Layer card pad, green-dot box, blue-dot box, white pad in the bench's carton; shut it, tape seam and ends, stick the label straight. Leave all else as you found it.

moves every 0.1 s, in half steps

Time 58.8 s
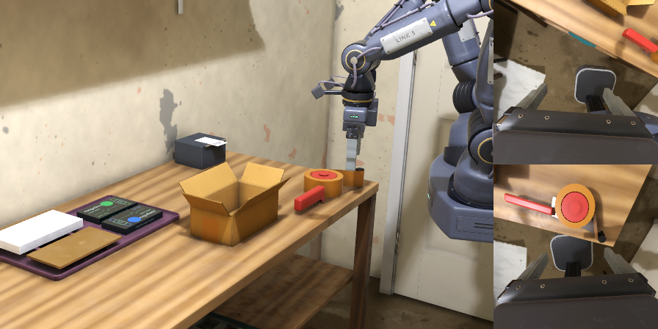C518 R578634716500600500521500598110e629527750 L562621634500600500521500598110e625524607

R503498500500500500460 L503498500
R489506491500484500460
R467516479500458500460
R453524470500440500460
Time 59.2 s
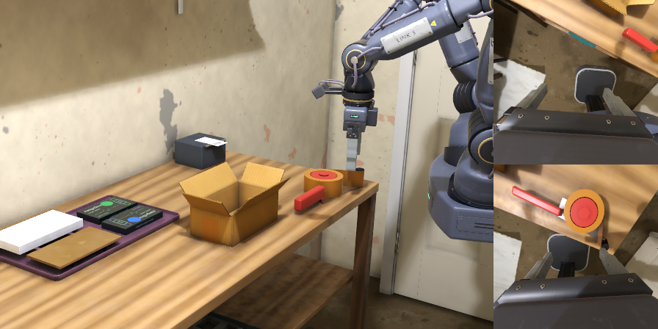C518 R572636713500600500500500600085e624528749 L562621634500600500521500598110e625524606

R452526469500436500463
R453524467499438501500
R452524469499438501500
R452524469501438501500
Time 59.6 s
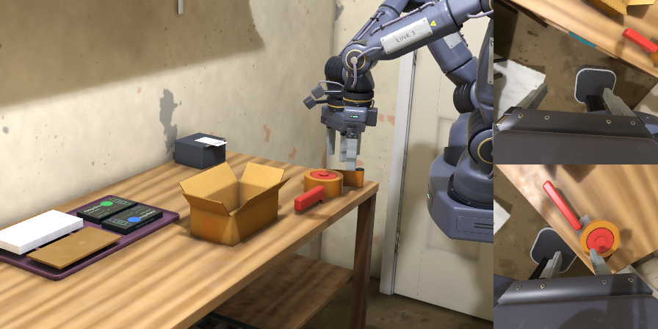C518 R563641707501600500459500591055e611536746 L562621634500600500521500598110e625524606

R452524469501438501500
R452524469499436501500
R450524470499438501500
R464516479500456500500
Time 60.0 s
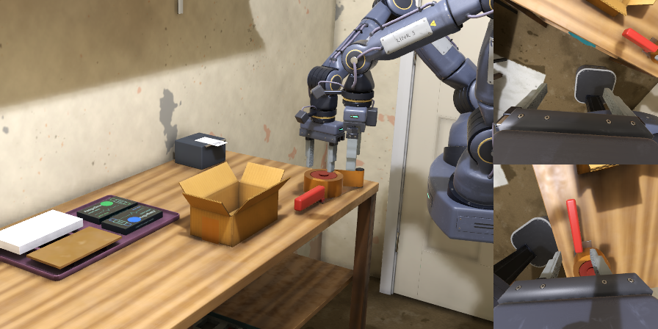C518 R550648699501600500419500558055e600545744 L562621634500600500521500598110e625524606

R486506491500480500500
hold
hold
hold
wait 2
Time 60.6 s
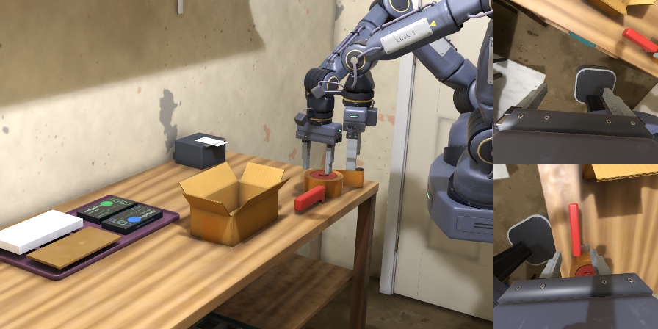C518 R549648698500600500416500554055e598547743 L562621634500600500521500598110e625524606

R504498502
hold
hold
R503504500
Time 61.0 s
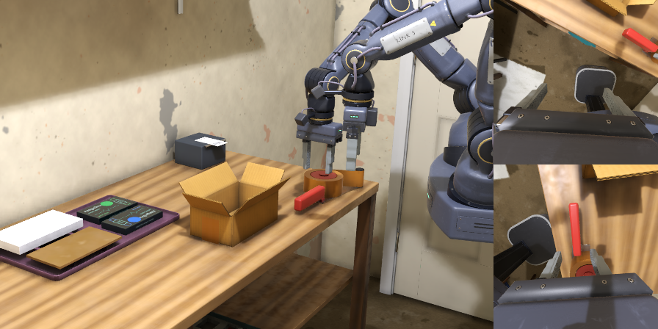C518 R550648699500600500416500555055e598547743 L562621634500600500521500598110e625524606

R500536500
R497568500499502501500
R497576500
R500568500
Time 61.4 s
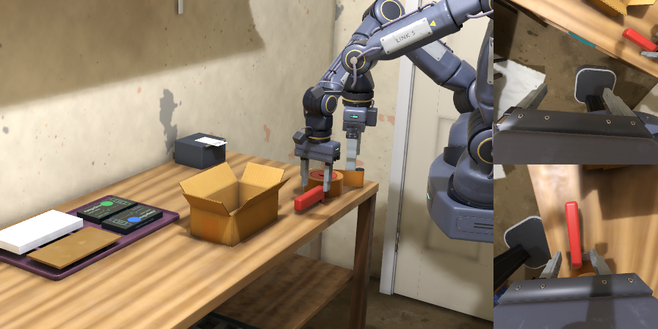C518 R549662698500600500417500555055e593553741 L562621634500600500521500598110e625524606

R501554501
R501542501
R503524500
hold
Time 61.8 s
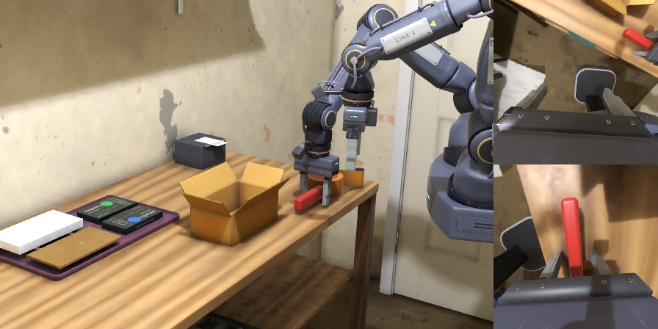C518 R549670698500600500417500555055e589558739 L562621634500600500521500598110e625524606

hold
R501498501500500500460
R501498501500500500460
R501498501500500500460
R503498500500500500460
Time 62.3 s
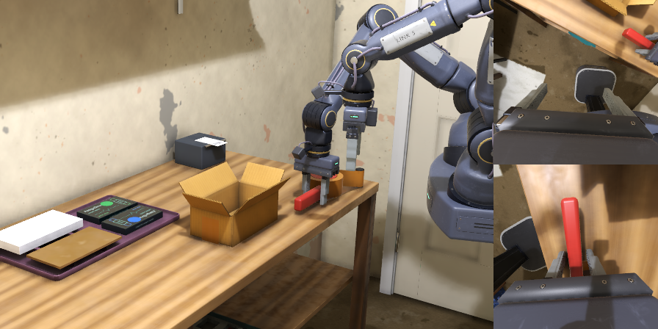C518 R549670698500600500417500555034e589558739 L562621634500600500521500598110e625524606

R503498500500500500466
hold
hold
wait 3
R501474504500492500500
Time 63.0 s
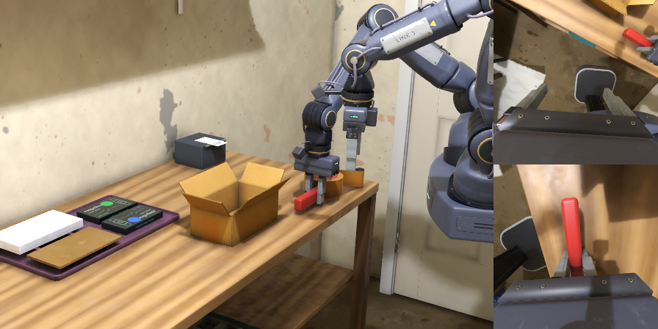C518 R549670698500600500417500555022e589558739 L562621634500600500521500598110e625524606

R501454510500482500500
R499458520503472500500
R500478527503466500500
R499490531501466499500
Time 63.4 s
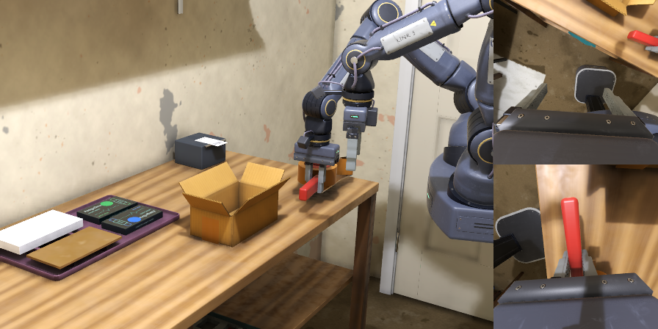C518 R549663702500600499407500538022e592555745 L562621634500600500521500598110e625524606

R499494534503466500500e500510533
R499496531503464500500e500510530
R500496530503464500500
R499496531503464500500
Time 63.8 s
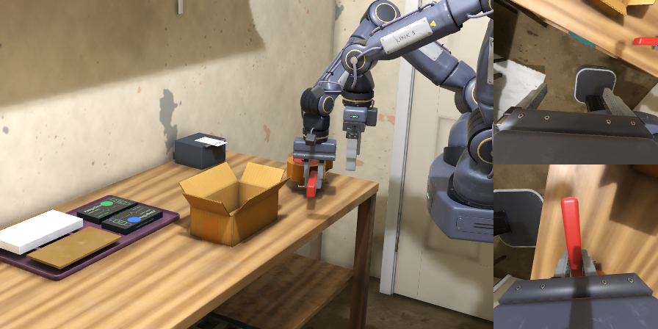C518 R548663708500600499401500514022e593556752 L562621634500600500521500598110e625524606

R499496531503466500500
R499496531503466500500
R499496531504464502500
R499498531503464500500
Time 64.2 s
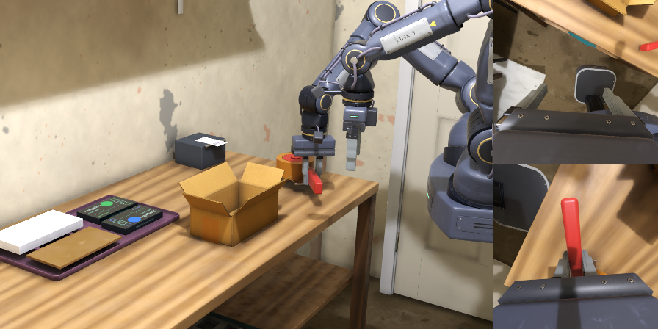C518 R547663715500600500401500487022e594557758 L562621634500600500521500598110e625524606

R499496531503466500500
R499496531501466501500
R500496530503464503500
R499496531503464503500
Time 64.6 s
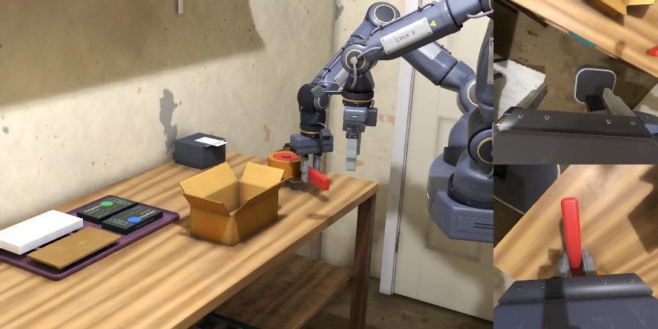C518 R547663721500600500408500460022e596559763 L562621634500600500521500598110e625524606

R499496531501466501500
R499496531501464501500
R499496531501464501500
R499496531503466503500
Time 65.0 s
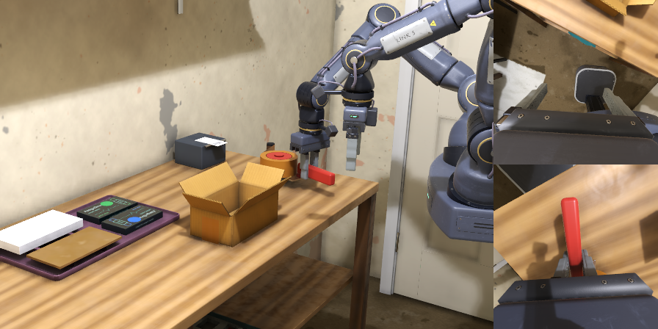C518 R546663729500600500425500433022e598560769 L562621634500600500521500598110e625524606

R498500530503466503500
R499510523501468501500
R499522517501472501500
R501526510501484504500
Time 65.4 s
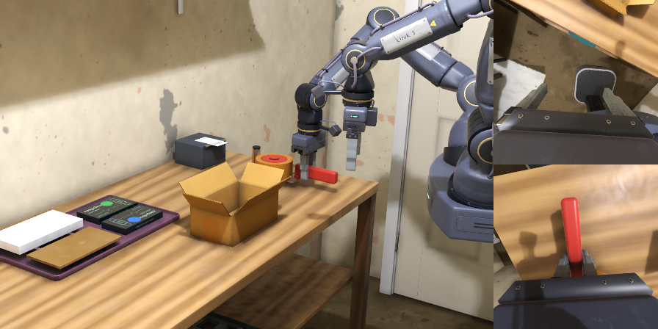C518 R546666734501600500444501417022e598563772 L562621634500600500521500598110e625524606

R501524504501494504500
R501512501
R500500500500500503500
hold
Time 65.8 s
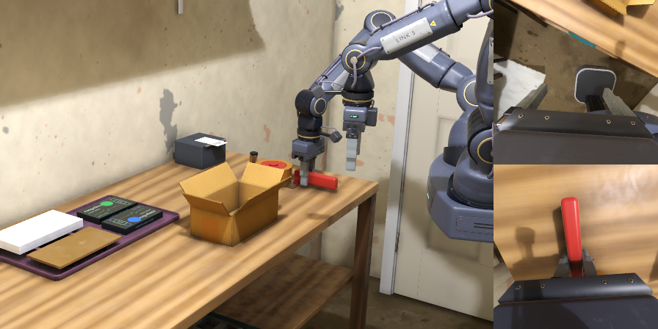C518 R546670734500600500446500416022e597565773 L562621634500600500521500598110e625524606

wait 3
R500496500
R499496499
hold
hold
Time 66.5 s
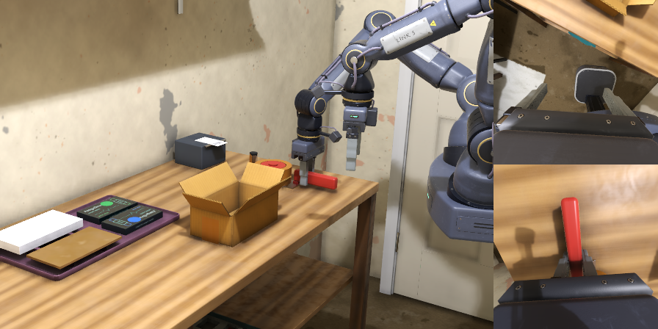C518 R546670734500600500446500416022e597565773 L562621634500600500521500598110e625524606

hold
R501498501
R501500501500500500533
hold
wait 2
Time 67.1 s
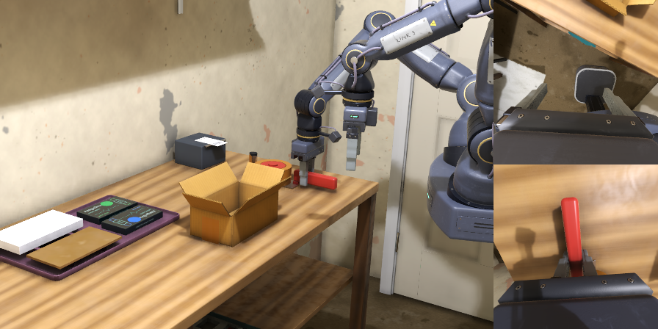C518 R546670734500600500446500416025e597566773 L562621634500600500521500598110e625524606

R503500500
hold
hold
hold
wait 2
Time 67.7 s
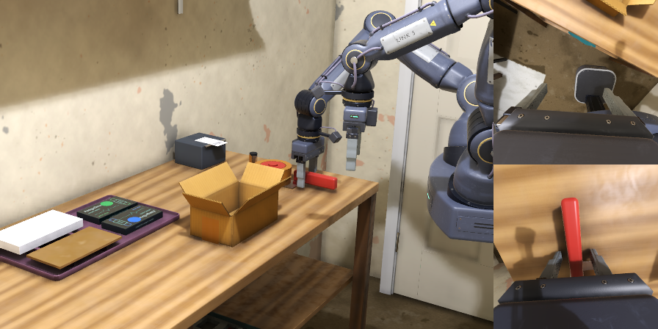C518 R546670734500600500446500416055e597566773 L562621634500600500521500598110e625524606

R501466499500500500540e511490506
R501432499500500500540
R501418501500500500540
R501420501500498500540
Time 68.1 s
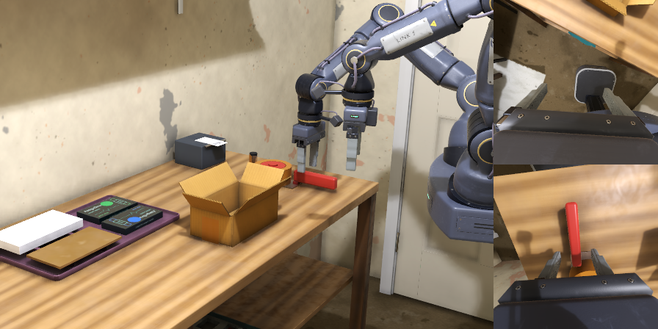C518 R546657734500600500446500416066e601560774 L562621634500600500521500598110e625524606

R501420501500498500540
R503426500500500500537
R503454500
R501484499
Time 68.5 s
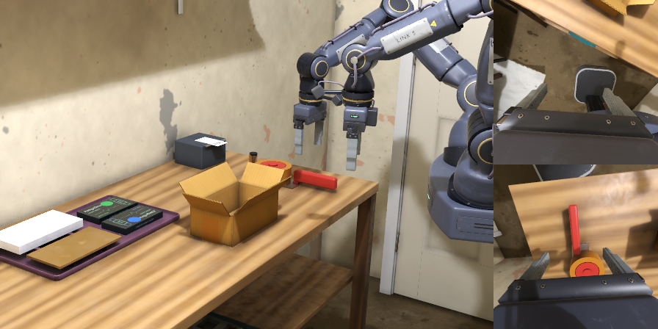C518 R546644734500600500447500415110e606553773 L562621634500600500521500598110e625524606

R501498499
hold
hold
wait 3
R501488499e497494503 L501490501e496488501
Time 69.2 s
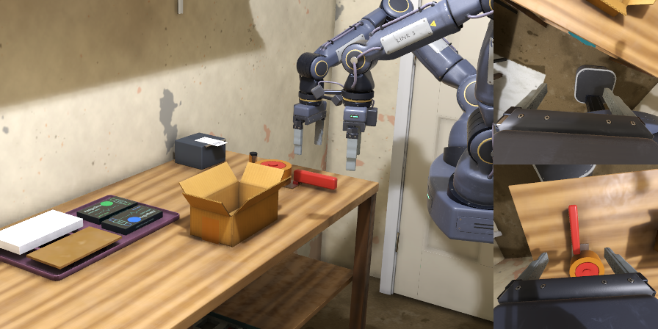C518 R546644734500600500447500415110e606553773 L562621634500600500521500598110e625524606

R501472499e497476503 L501472501e496472501
R501458501e499462501 L503458500e499460501
R503452503e500458500 L501452499e501458499
R503450500e501458499 L501450499e501460499
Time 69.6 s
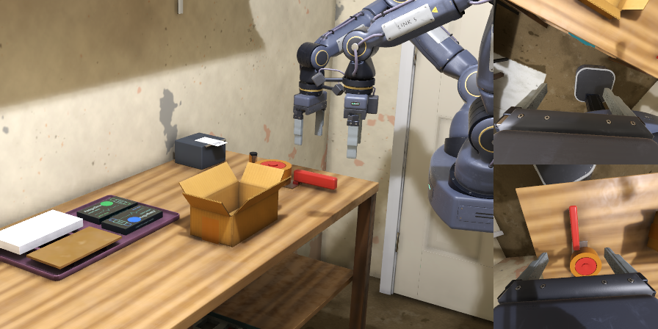C518 R546636734500600500447500415110e606546773 L562612634500600500521500598110e626516606

R501456499e499460499 L503458500e500460500
R501470499e494466500 L503470500e491460503
R501488501
hold
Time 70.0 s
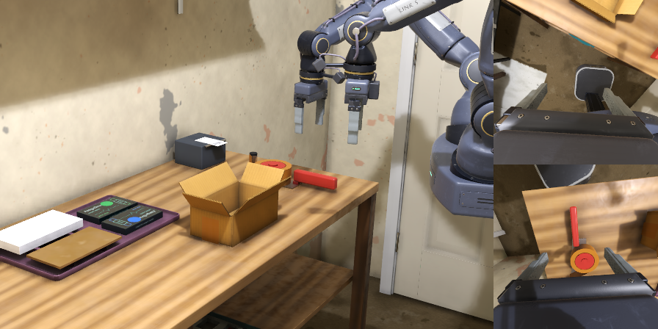C518 R546629734500600500447500415110e606539773 L562606634500600500521500598110e625509607

hold
hold
hold
B501501501
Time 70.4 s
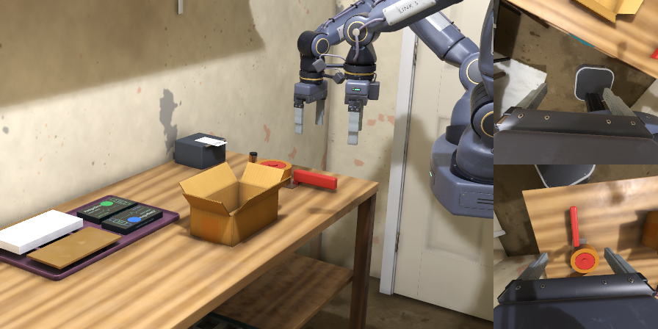C518 R546629734500600500447500415110e606539774 L562606634500600500521500598110e625509606

B504505506
B510512515
B517521525
B524529535
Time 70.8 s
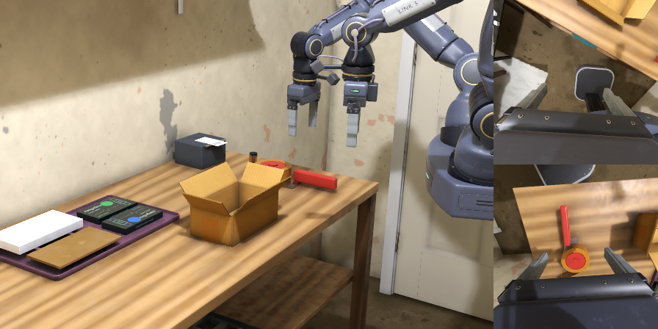C518 R541629728499600500449499414110e597539767 L560606628500600500518500598110e623509601

B529537544
B533542550
B536547555
B539551560
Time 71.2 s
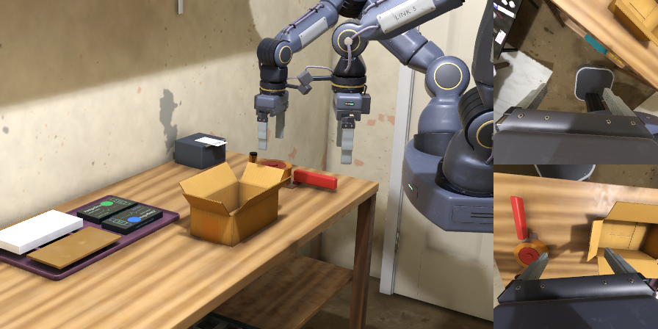C518 R518630696500600500462500407110e567539740 L552606600500600500504500600110e618509580

B539552561
R504498499 B540552562
B539550560
B537549558
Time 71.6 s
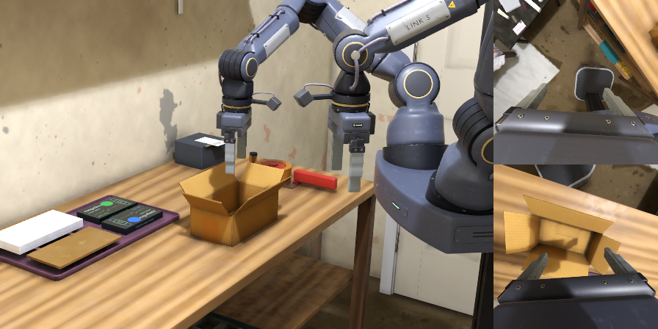C518 R495629642500600500482500402110e536539701 L548606556500600500483500599110e616509554

B533543551
B530538545
B525531537
B519523528
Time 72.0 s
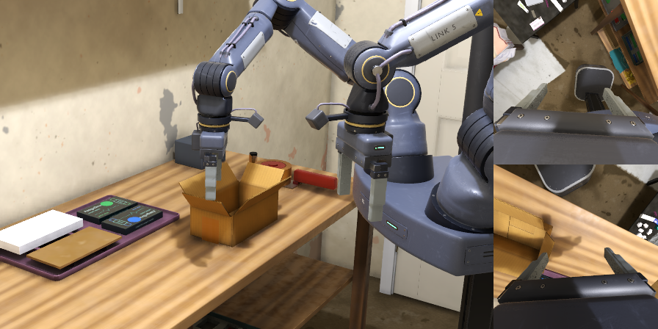C518 R485630604500600500496500400110e518539669 L550606526500600500470500595110e618509534

B513515519
B506507509
hold
B502501502
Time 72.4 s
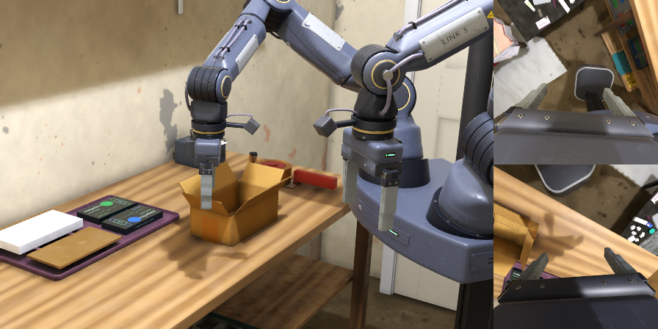C518 R484629595500600500500500400110e514539661 L551606519500600500466500594110e619509529

B505501504
B507502506
B508503508
B509503508
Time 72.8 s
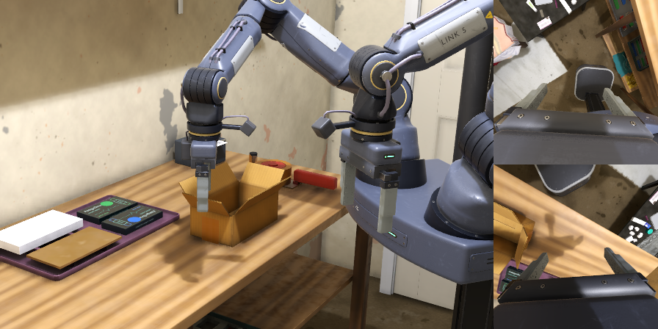C518 R482630592500600500501500400110e511539657 L550606516500600500465500594110e618509527

B509503508
B508502508
L501498501 B507502508
B506502506
